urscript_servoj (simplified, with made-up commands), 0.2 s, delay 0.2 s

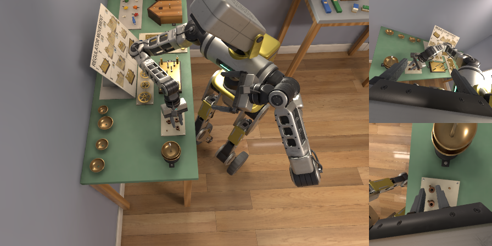R joints 51 47 -69 134 -121 81 15, 322 -83 64, 15 32 -94, 91 -42 0, 27. L joints 72 50 -16 144 -69 76 46, 249 68 406, 23 -85 -47, -84 -42 34, 110. Torso joints 412. Base. Camera 689 332 1118, -33 -33 -88, -70 72 -1
right: servoj([0.8816, 0.8160, -1.2041, 2.3391, -2.1064, 1.4144, 0.2562])
right: rq_move(193)
left: servoj([1.2532, 0.8656, -0.2766, 2.5084, -1.2004, 1.3212, 0.7996])
left: rq_move(0)
set_torso([0.412])
set_base([0.000, 0.000, 0.0000])

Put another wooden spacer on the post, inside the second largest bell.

right: servoj([0.8288, 0.8155, -1.2400, 2.3026, -2.1770, 1.3630, 0.2329])
set_base([0.000, 0.000, -0.0002])
